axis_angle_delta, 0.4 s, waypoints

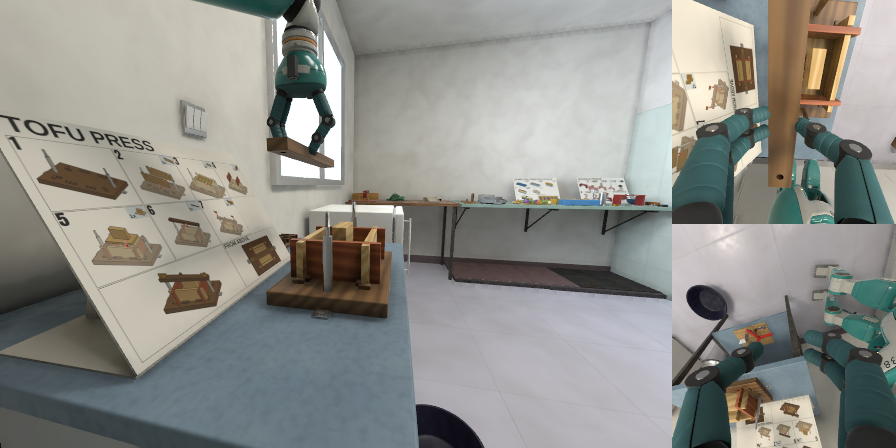R 405 -188 179, -3 25 -97, -100 1 3, 44, tips 0 -31 145, 12 30 146, -12 30 146. L 583 311 257, 0 0 -100, 24 -97 0, 25, tips 0 20 144, 12 -22 147, -12 -22 146. Base. Head 27 9. Camera 184 42 190, 88 45 -15, 45 -89 0

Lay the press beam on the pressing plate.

right position: 0.0 0.0 0.0; gripper: 4.4; thumb: 0.0 0.0 0.0; index: 0.0 -0.1 0.0; middle: 0.0 0.0 0.0
left position: 2.4 -6.2 -4.5; rotation: 0.00 0.00 1.00 0.5; gripper: 1.0; thumb: 0.0 -4.0 -2.5; index: 0.0 3.6 -1.8; middle: 0.0 3.5 -1.8
base: 0.0 0.0 0.0
